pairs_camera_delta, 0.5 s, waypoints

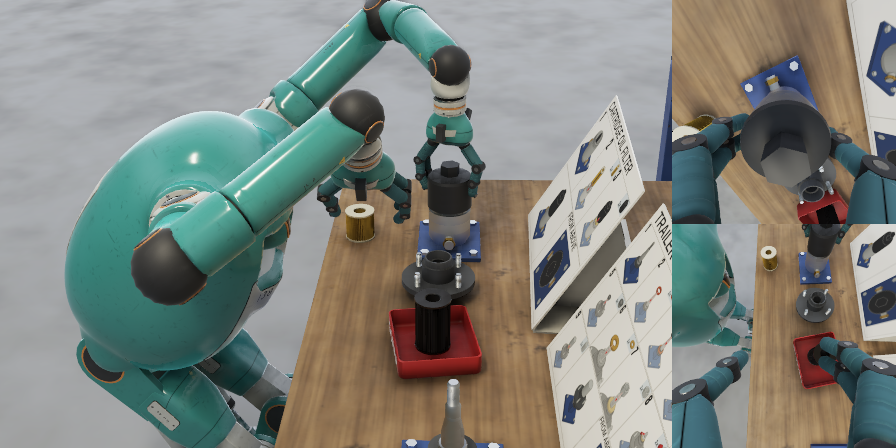R 46 -22 1368, 9 49 87, 99 0 -10, 79, tips 0 -49 146, 12 47 147, -12 47 147. L 215 -75 1740, 5 89 46, 83 22 -52, 76, tips 0 49 145, 12 -44 147, -12 -44 146. Base. Camera 870, -5 -89 -46

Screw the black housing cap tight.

R: position x=+0 y=+1 z=+0 grip=+1 thumb thumb_x=+0 thumb_y=+0 thumb_z=+0 index index_x=+0 index_y=+0 index_z=+0 middle middle_x=+0 middle_y=+1 middle_z=+0 | L: position x=-1 y=+1 z=-1 rotation rx=+3.3 ry=+59.3 rz=+30.7 grip=-15 thumb thumb_x=+0 thumb_y=-19 thumb_z=-1 index index_x=+0 index_y=+14 index_z=-1 middle middle_x=+0 middle_y=+15 middle_z=-1 | base forward=+0 left=+0 turn_left=+0.0
